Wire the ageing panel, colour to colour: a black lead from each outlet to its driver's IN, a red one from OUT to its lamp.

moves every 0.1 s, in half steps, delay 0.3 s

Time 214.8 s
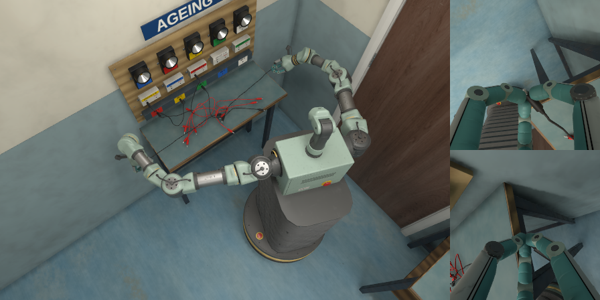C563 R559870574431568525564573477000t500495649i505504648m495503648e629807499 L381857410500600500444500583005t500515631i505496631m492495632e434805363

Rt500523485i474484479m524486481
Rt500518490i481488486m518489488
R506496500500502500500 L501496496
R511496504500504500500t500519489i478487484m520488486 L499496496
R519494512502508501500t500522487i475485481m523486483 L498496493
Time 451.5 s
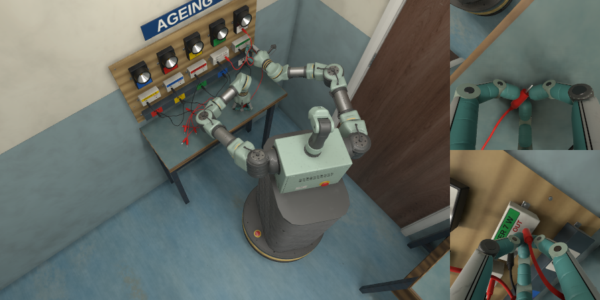C563 R519821568443509582505600493000t500493647i502508647m494502645e617798496 L509876507500600500410500456012t500514631i513492631m489495631e464825454

Lm504499499
hold
Rt500521486i477483480m524489482
Rt500511492i488489489m514495490
Rt500496497i504499497m499503498
Rt500489500i512503500m492507501
Ri512503501m492507502
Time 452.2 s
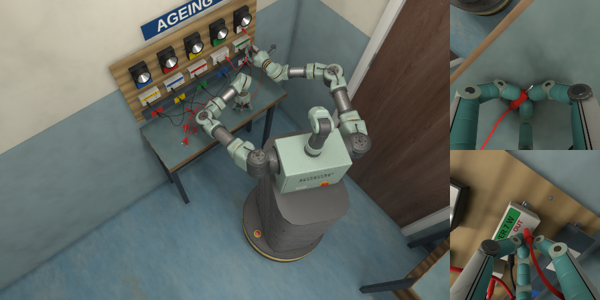C563 R519821568443509582505600493000t500493647i502507646m493501645e617798496 L509876507500600500410500456011t500513631i513492632m490496631e464825454

Rt500492501i511502502
Rt500497500i508500501 Li494505496m504498499
Ri503498500
Rt500501500
hold
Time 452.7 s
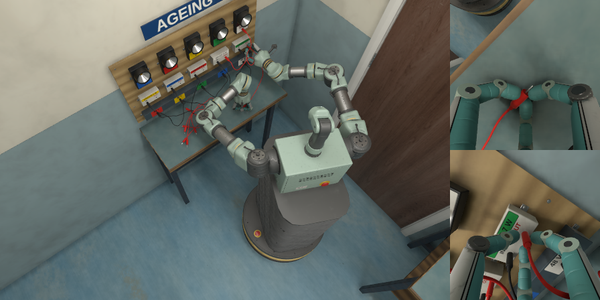C563 R521821569444508582505600493019t500482646i515511647m485508646e618798496 L509876507500600500410500456010t500513631i513493632m490495631e464825454

R504498495
R507498492501500503500i499500500
R513498485503498503500
R520498477505498504500
R527498469507496504500
R528498465508496507500
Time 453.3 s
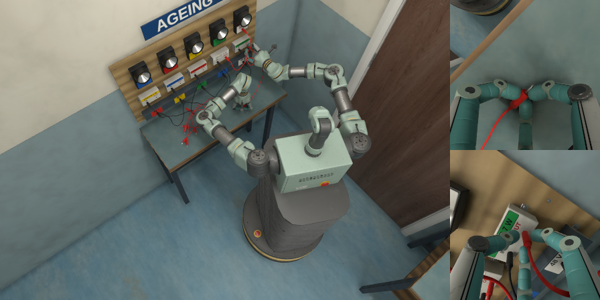C563 R521821568444508582505600494019t500483646i516509646m485508646e619798496 L509876507500600500410500456011t500513631i514493632m490495631e464825453

R527498467508496507500
R522498471
R515498480503498503500
R510496488
Lt500497498m503498500
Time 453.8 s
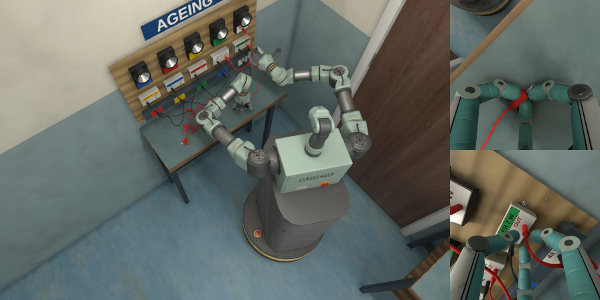C563 R526821562442502581501600498019t500483646i515509646m485508646e627802497 L509876507500600500410500456010t500513631i514493632m490495631e464825453

hold
hold
hold
hold
R501498498
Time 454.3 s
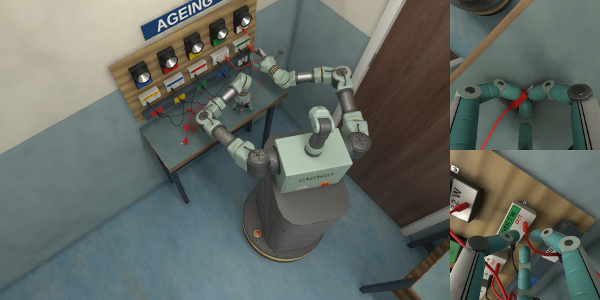C563 R527821560441501581500600499019t500483646i515509646m485508646e628803497 L509876507500600500410500456011t500513631i514493632m490495631e464825453

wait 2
R503500499502500501500t500505500i496498500m504498500
R503502499 Li494506495m503497500
Rt500505500i496497500m504498500
R503498499t500505500i496497500m504498500
Rt500505500i496497500m504498500
Rt500505500i495497500m504498500
Rt500505500i495497500m505498500
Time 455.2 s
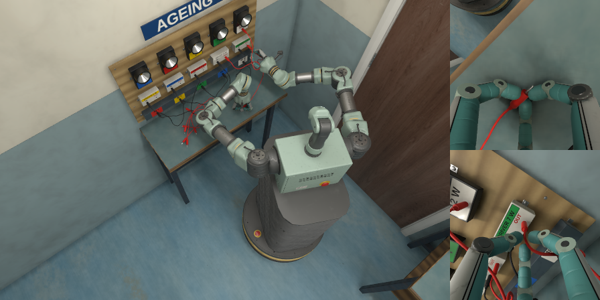C563 R527822560441500581500600500008t500489646i511506647m489506647e628804497 L509876507500600500410500456011t500513631i514493631m490495631e464825453

Rt500505500i495497500m505497500
Rt500507499i498499499m505497500
Rm506496499
R495498509t500505498i495497498m504497498
R489498515t500513493i484490491m513491491
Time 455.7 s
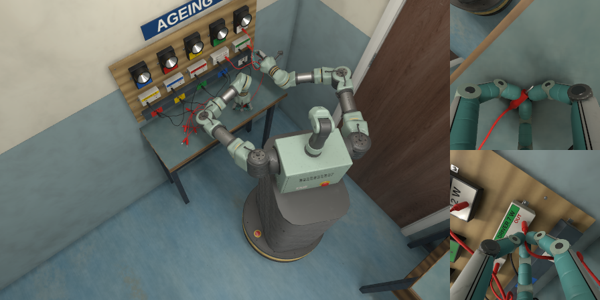C563 R527822560441500581500600500001t500492649i508505648m494504648e628804497 L509876507500600500410500456011t500513631i514493631m490495631e464825453

R485496522t500520488i475485483m522486483
R482496524t500525484i469483476m529483476 Li492506495
R479492527t500524484
R477490526
R478488524 Li493505495
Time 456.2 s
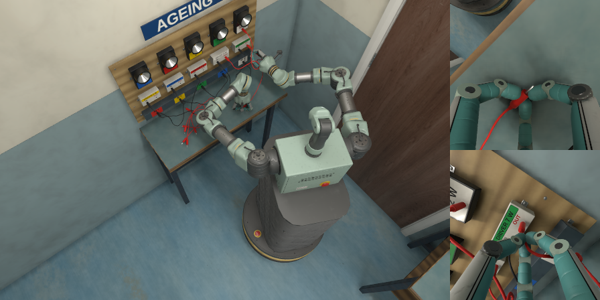C563 R526823562441500581500600500000t500495648i507505648m494504648e626804497 L509876507500600500410500456010t500513631i514493631m490495631e464825454

R480488525
hold
R485488520
R496486505t500520487e496490501
R507486490e510486501 Le500498500
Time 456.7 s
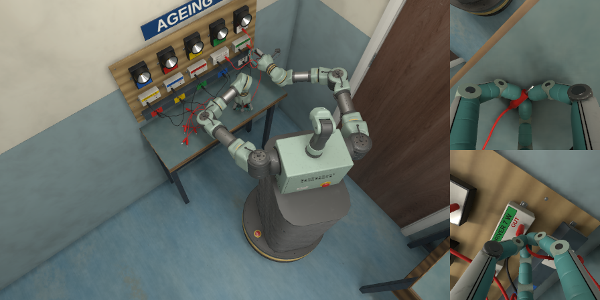C563 R524823565441500581500600500000t500498646i507506648m493505648e623805497 L510876506500600500410500456011t500513631i513493631m490495631e464825454

R515486478
R520488471 Lt500498498i494504496m501498500
R515486478t500521486 Lm502499500
R509488484 Li493505496
hold
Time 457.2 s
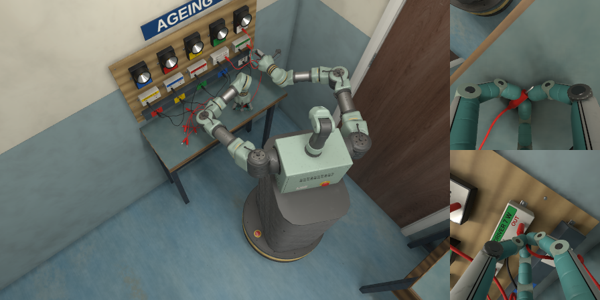C563 R525823562441500581500600500000t500497646i507505648m493505648e626803497 L509876507500600500410500456011t500513631i514493631m490494631e464825454

hold
hold
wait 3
R501496496
hold
hold
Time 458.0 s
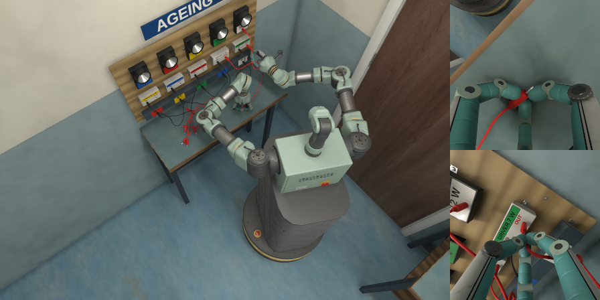C563 R527822561441500581500600500000t500497647i507505648m493504648e627803497 L509876507500600500410500456011t500513631i514493631m490494631e464825454

R504496495 Li492504495m503500499
R504494493
R498494499
R493494508
R487496515
R485496520
R483496526i471482476
R480494529
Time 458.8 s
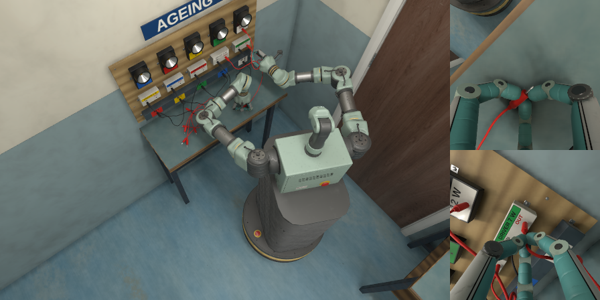C563 R526821561441500581500600500000t500497647i507505648m493504648e626803497 L509876507500600500410500456010t500513631i514493631m490494631e464825454

R480494529
R479494533
hold
R486494523
R497494510
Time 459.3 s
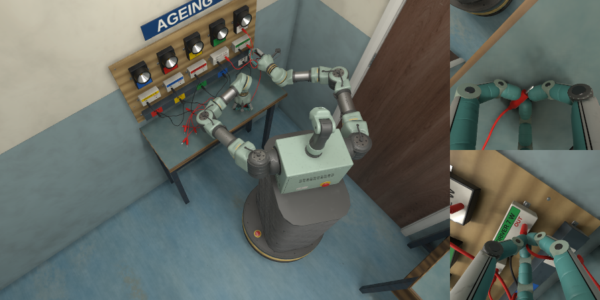C563 R524821564441500581500600500000t500498646i507506648m493505648e622804496 L510876506500600500410500456011t500513631i513493631m490495632e464825454

R509494492
R517492480
R522492469 Li493504497
R519490472 L499498496
hold
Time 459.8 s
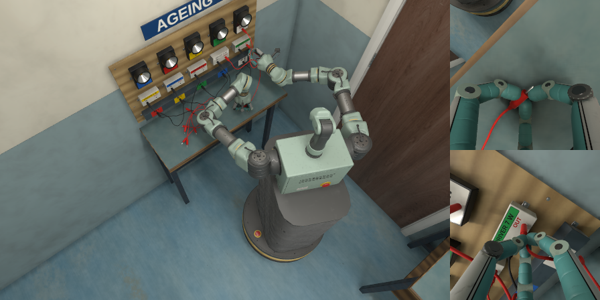C563 R524822564441500581500600500000t500497646i507506648m493504648e624804497 L509876507500600500410500456010t500513630i513493630m490495631e464825454

hold
hold
hold
L501498496
Rt500517488i475484479m526485479 L501492496
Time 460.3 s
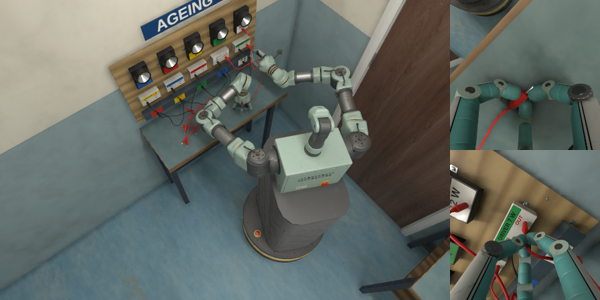C563 R526821561441500581500600500000t500497647i507505648m493504648e627803497 L509876507500600500410500456010t500513630i513493631m490495631e464825454

Rt500504495i488492490m512493490 L501480496
Rt500490499i503501497m497502497 L503460499499508502500t500499500i492505495m504499498
Rt500487500i508504499m492505499 L504436501500520500500t500498500i494503497m505502496
Rt500486501i509505499m490507500 L507412504500542500500
R506498494t500492501i508504500m492505501 L510396509500564500500t500498499
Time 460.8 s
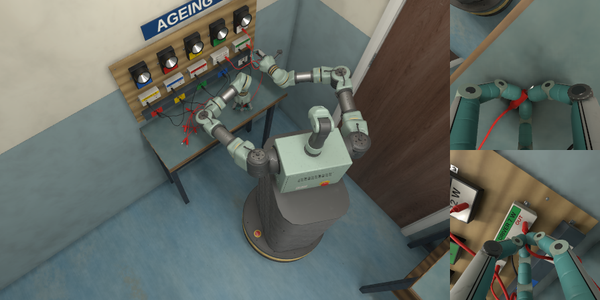C563 R526821561441500581500600500000t500495646i508504647m493503647e627803497 L509875507500600500410500456010t500513630i513494631m489495632e463823454

R506498494t500498500i503501500m497502500 L510386514500586500500i494502496
R510500488t500499500i501501500m499501500 L514382517500602500500
R521498473t500500501 L514382521500612500500m505500497
R535498454t500499500 L519388525500616500500
R551496432t500501500i500500501 L523404532500608500500
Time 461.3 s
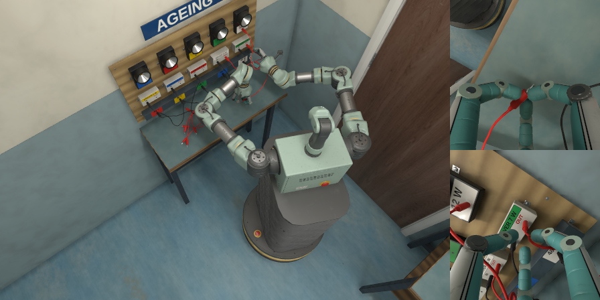C563 R527821560441500581500600500022t500481646i517509646m484509646e628803497 L510856509500600500400500495009t500512631i513494631m489496631e465805457

R562498415e566502496 L525422535500596500500
R572496403e572502491 L523448532500572500500e547458523
R576496398e574504490 L519468527500550500500
R575498396t500499500e569514488 L512488516500526500500
R568500396499498502500
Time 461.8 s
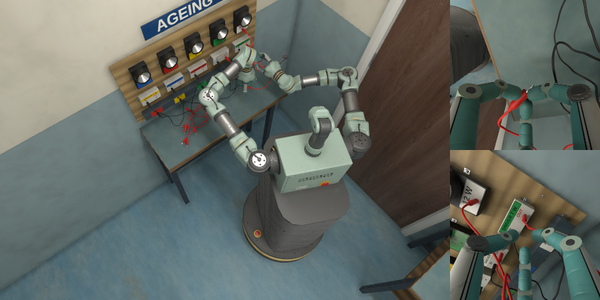C563 R534821550441500581500600500022t500481647i517510647m484510646e637804496 L514836515500600499422500562009t500512631i513493631m489496631e471789460

R549504398497490503500
R522510404493480508500 L501496496502500501500t500498498i494503497m505499498
R480522410486466512500
R446532418480456517500
R426536429479450519500e485520502
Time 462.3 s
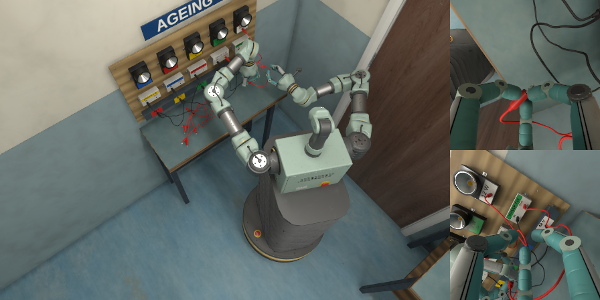C563 R550822526439500579499600499022t500481647i517510647m484510646e653808493 L516833519500600499438501578009t500512631i513493631m489496631e476786463

R421536439480452517500e480522504
R435528454485460514500
R454520467489472509500
R478508483
R492500491497494501500
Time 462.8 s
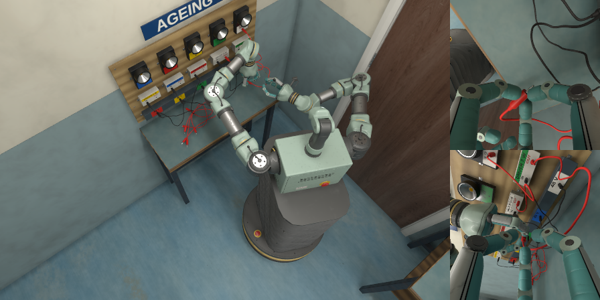C563 R537829510417501556490598484022t500481647i517510647m484510646e651813494 L516833519500600500438500578009t500512630i513493632m490495631e475786462

hold
hold
hold
Li494504496m504499499
hold
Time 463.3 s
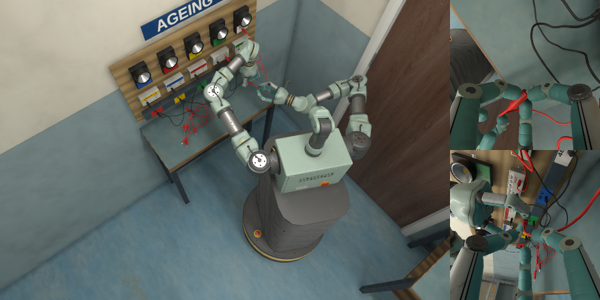C563 R533831507412500548489597479022t500481647i517510647m484510646e651814494 L516833519500600500438500578009t500512630i513493632m490495631e475786462

L501498498
R498498499
hold
hold
hold
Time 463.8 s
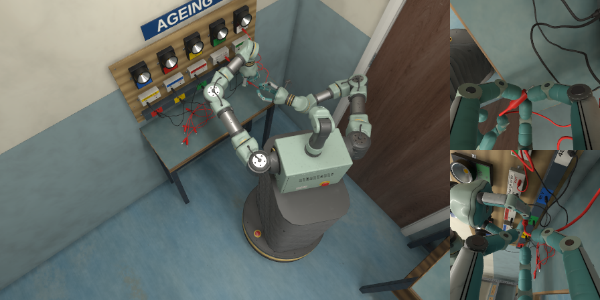C563 R533831507412500548489597479022t500481647i517510647m484510646e651814494 L516833519500600500438500578010t500512630i513494632m490495632e475786462

hold
R492494506492496500500
R482492517484492497500
R469490526484492497500
R461494530489496496500
R458498527
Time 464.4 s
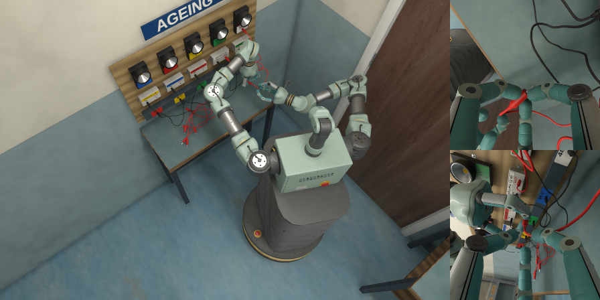C563 R532831508412501547489597477022t500481647i517510647m484510646e650813494 L516833519500600500438500578010t500512630i513494632m490495632e475786462

R459500525t500504500i496497500m503498501
R465498516t500505500i495497500
R472496510t500505500i495497500m504497500
R484496503500500500500t500505500i494497500m505497500
Rt500505500i495497500m505497500
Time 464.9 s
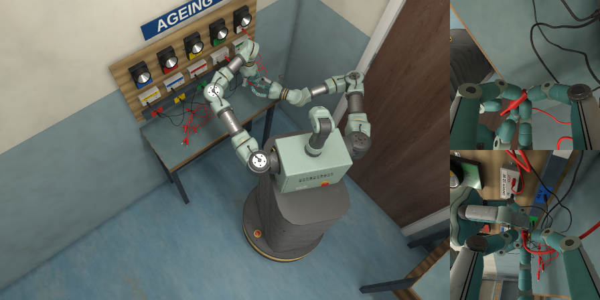C563 R523831514411506545491595470019t500483647i515509647m485509647e643810496 L516833519500600500438500578010t500512630i513494632m490495632e475786462

Rt500505500i494496500m505497500 Li493503495m503498499
Rt500503499i495497498m504497498
Rt500508496i490493494m510494494
Rt500512494i486491491m514492492
Ri485491491m514492492
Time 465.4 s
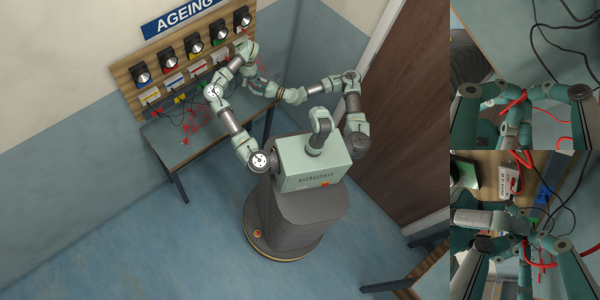C563 R521831515411506545491595470009t500488648i510507649m489506648e641810496 L516833519500600500438500578009t500513630i513494631m490495631e475786462

hold
hold
Li494502497m502499500
Lt500499499i498501499m501499500
Lt500501500i501500500m499500500
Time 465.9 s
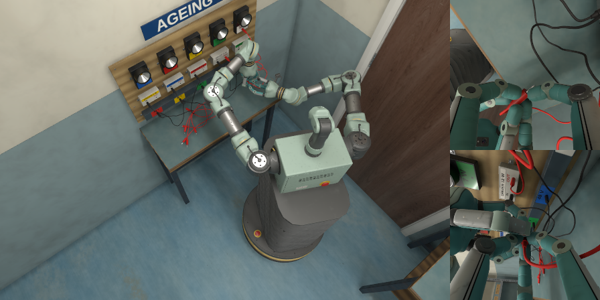C563 R521831515411506545491595470007t500489647i509507648m490506647e641810496 L516833519500600500438500578009t500513630i513494631m490495632e475786462

Lt500502500i502499500m498499500
Lt500504500i502498500m497498500
Lt500504500i503498500m496497500
Lt500507501i506495501m491493501
Li506494501m491493501
Lt500504501i506494501m492493501
Lt500502501i504495501m494494501
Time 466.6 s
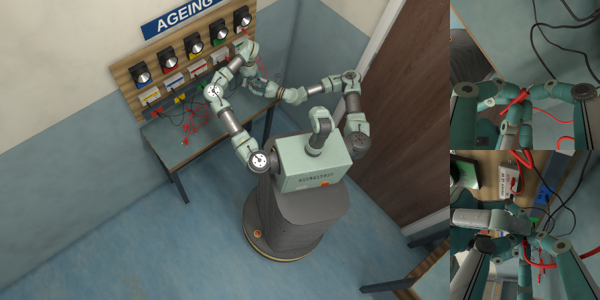C563 R521831515411506544491595470007t500489647i509507648m490506647e641810496 L516833519500600500438500578020t500518631i518492631m485493631e475786462

Lt500501501i500499500
Li498501500m498498501
L501496498m501500501
L496494501m503502500
L490490505m504503500
L486476504m504503500
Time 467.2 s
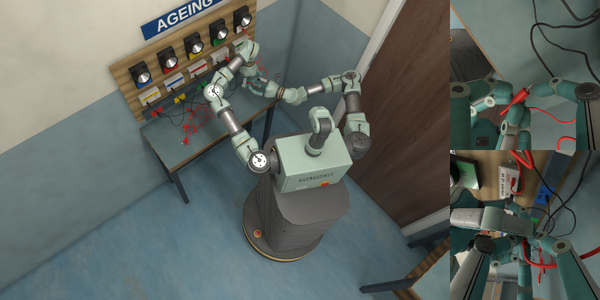C563 R521831515411506545491595470007t500489647i509507648m490506647e641810496 L516833519500600500438500578035t500523632i522487633m476486633e475786462

L487460502i498501500
L487444488502502501500m501501500
L484438472503504503500i499501500
L457444449506508506500
R501496498 L427458433510512509500
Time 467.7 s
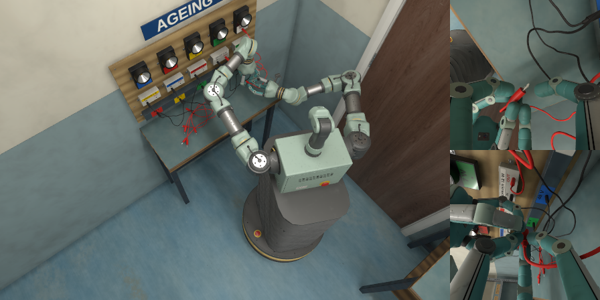C563 R521831515411506545491595470007t500489647i509507648m490506647e641810496 L514829520500600500438500578030t500523632i520488633m481489633e475784462

R494488500503502499500 L396474417513516511500
R486476504505506497500 L383484407517520514500
R474452509510514495500 L380488395516520516500
R462430515513524492500 L382490388515520517500
R450406520518532489500e410408501 L385490384515520517500
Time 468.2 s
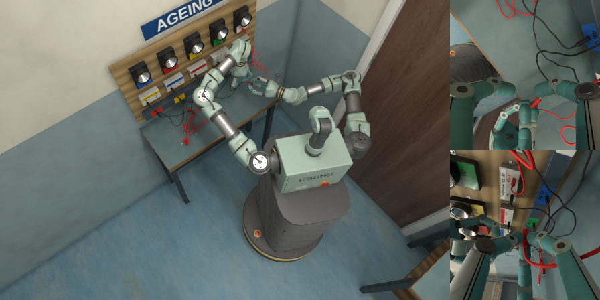C563 R520830515411506545491595470007t500489647i509507648m490506647e641810496 L501819508495600507444491583029t500523632i520489632m481489633e464777452

R440390525521536488500 L387490385515520517500
R435382526525540487500 L387490385515520517500
R435380528525540487500 L389490386513518519500
R436390530523538488500 L392490389513518519500
R440404538518532491500 L399490393511518518500
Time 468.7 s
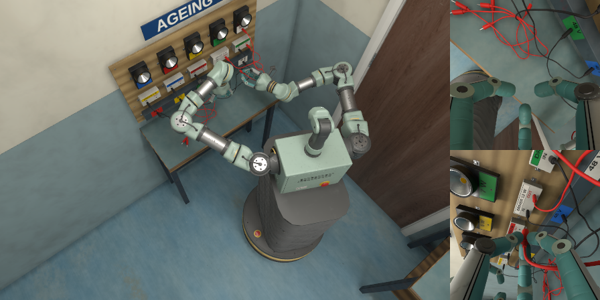C563 R511814520422506562494598483007t500489647i509507648m490506647e626795496 L475818485485597521460474588029t500523632i520489632m481489633e442779423

R444430545513524493500 L420492414510514516500
R448452551509516497500 L444492438507510513500
R456476553 L471496466
R463488551
R475494540
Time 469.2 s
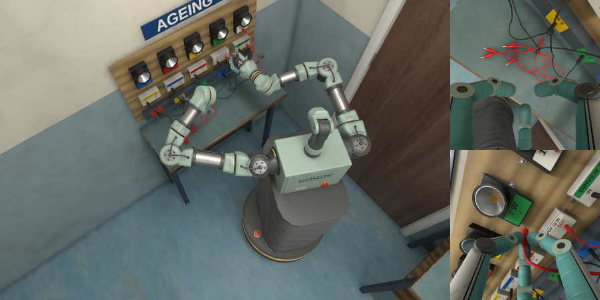C563 R496792530440501580499600499007t500489647i509507648m490506647e601779489 L451816462476591533476461589029t500523632i520489632m481489633e431790389

R481496526500500500500
R492496512
hold
hold
L503496499
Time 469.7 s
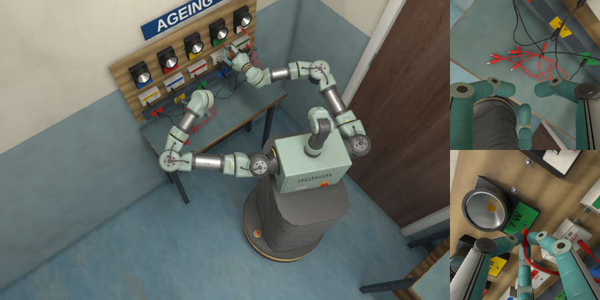C563 R490791539441500581500600500007t500489647i509507648m490506647e594780487 L450816460475591534477461589029t500523632i520489632m481489633e431791386

hold
hold
hold
hold
R505496497
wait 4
Rt500516491i480487486m520488487
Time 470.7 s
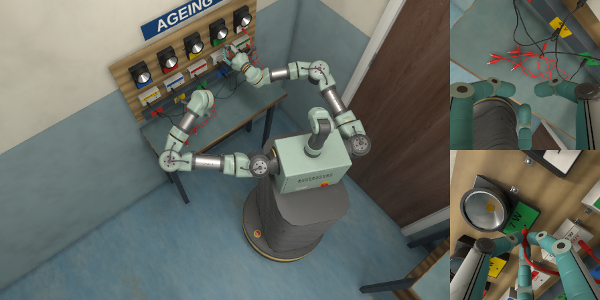C563 R490791539441500581500600500007t500489647i509507648m490506647e594780487 L450816460475591534477461589029t500523632i520489632m481489633e431791386

Rt500523486i472482478m528484479
hold
Ri472482478
Rm528484479
hold
R503498499500498500500 Le499492497
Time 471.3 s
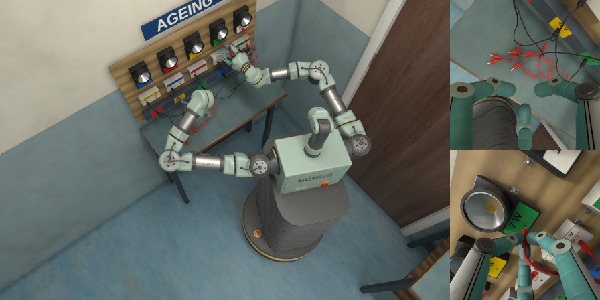C563 R490791539441500581500600500005t500489647i508506647m490505647e594780487 L450816460475591534477461589029t500523632i520489632m481489633e431791386

R501498503499490497500
R500496508497482497500
R498500512497484497500
R495498515
R491496514
R489496513
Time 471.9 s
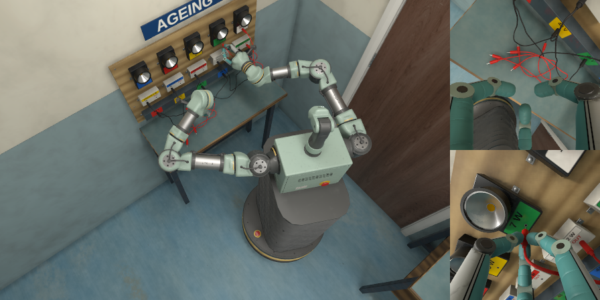C563 R489791540436502577501600499005t500489647i508506647m490505647e597778488 L450816460475591534477461589029t500523632i520489632m481489633e431790386

R488498517
R487500521
R486500525
R485500527
R488500526
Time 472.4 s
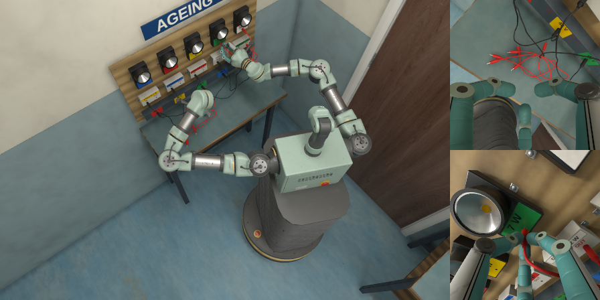C563 R487791543434502575501600498005t500489647i508506647m490505647e594779487 L450816460475591534477461589029t500523632i520489632m481489633e431790386

R491502516
R499500504
R506498495
R506498494
hold
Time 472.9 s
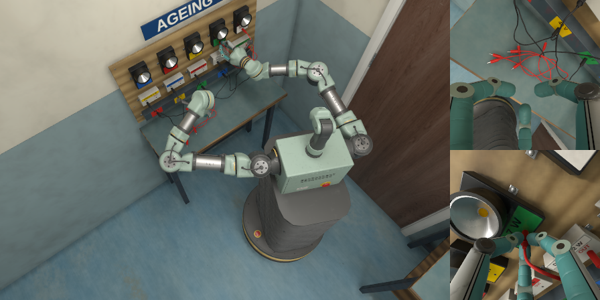C563 R485791545434502575501600499005t500490646i507507647m490505647e592781486 L450816460475591534477460589029t500523632i520489632m481489633e431790386

hold
hold
hold
R504498495t500517490i479486484m522488485
Rt500506497i492495496m508495496
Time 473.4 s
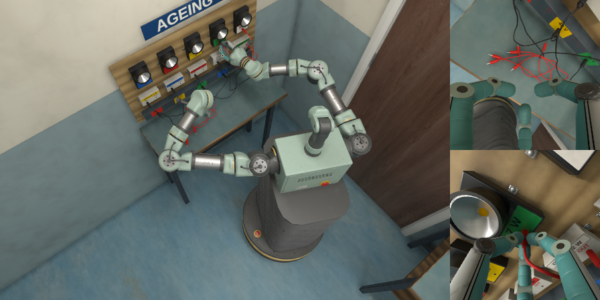C563 R486791545434502575501600498005t500489647i508507647m490505647e593780487 L450816461475591533477461589029t500523632i520489632m481489633e431790386

Rt500499500i501500500m499500500
Rt500498500i502501500m498501500
Rt500498499i502502499m498502499
R503496497t500497499i503502499m497502499
Rt500495499i506503499m496503499
Rt500496500i505501500m497502500
